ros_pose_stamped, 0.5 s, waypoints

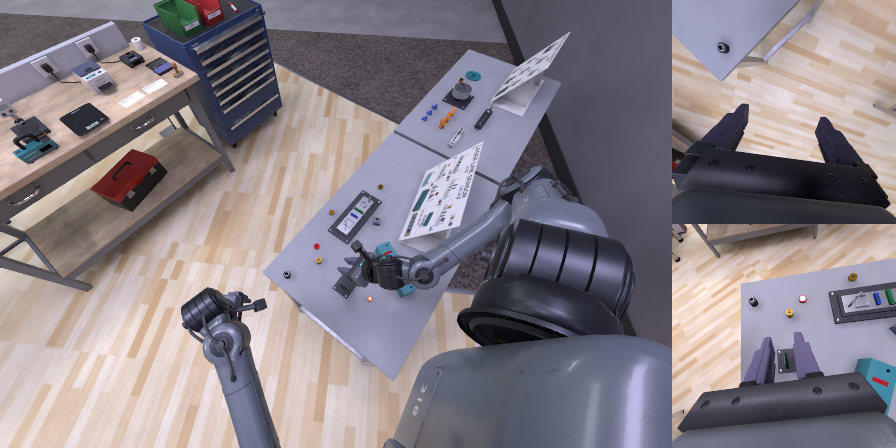R 310 -307 204, 65 -3 -76, -6 -100 0, 29. L 464 -9 259, -1 -5 -100, -56 83 -3, 94. Base. Camera 193 -55 1007, 24 -40 -88, -86 -52 0
right_pose: {position: {x: 0.3095, y: -0.3071, z: 0.2038}, orientation: {x: 0.939, y: -0.027, z: 0.344, w: 0.008}}
right_gripper: {position: 0.0288}
left_pose: {position: {x: 0.4642, y: -0.0089, z: 0.2588}, orientation: {x: 0.292, y: -0.956, z: 0.021, w: 0.012}}
left_gripper: {position: 0.0940}
base: {forward: 0.0000, left: 0.0000, turn_left: 0.000}

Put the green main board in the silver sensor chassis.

right_pose: {position: {x: 0.3019, y: -0.2908, z: 0.1964}, orientation: {x: 0.917, y: -0.047, z: 0.397, w: 0.022}}
left_pose: {position: {x: 0.4642, y: -0.0089, z: 0.2586}, orientation: {x: 0.292, y: -0.956, z: 0.021, w: 0.011}}
base: {forward: -0.0001, left: 0.0002, turn_left: 0.000}
